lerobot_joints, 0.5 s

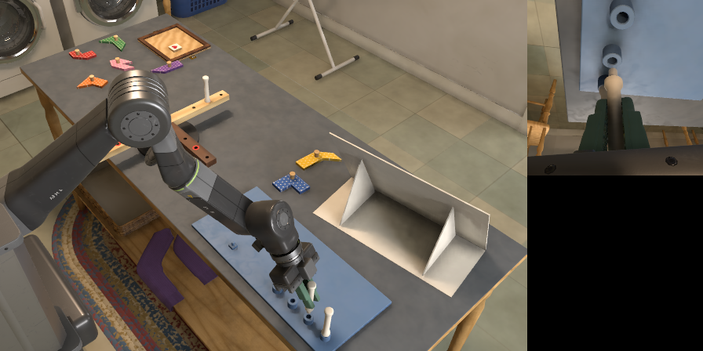R joints 118 63 80 -55 26 95, -356 -528 99, -48 -13 -87, 27 -96 0, 13. Torso joints 541. Camera -813 -10 1128, 56 -46 -69, -64 -77 0
{"j1.pos": 118.2, "j2.pos": 63.3, "j3.pos": 79.5, "j4.pos": -55.4, "j5.pos": 25.9, "j6.pos": 94.8, "grip.pos": 12, "t1.pos": 540.8}

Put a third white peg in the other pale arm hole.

{"j1.pos": 111.9, "j2.pos": 51.1, "j3.pos": 86.0, "j4.pos": -47.0, "j5.pos": 32.8, "j6.pos": 90.7, "grip.pos": 0, "t1.pos": 540.8}
